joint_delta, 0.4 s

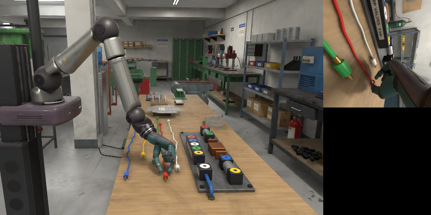R joints 14 56 -1 104 30 -34 -66, 580 -219 25, 5 -64 -77, 100 8 0, 7, tips 15 31 124, 15 63 126, 6 43 74, -10 40 66, -21 39 60. Torso joints 770. Base. Camera 604 -1061 450, -4 97 -22, 100 5 1

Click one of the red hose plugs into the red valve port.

R503519503493490488509493t500505500i502491500m500500500r500500500l501500500 B500500500
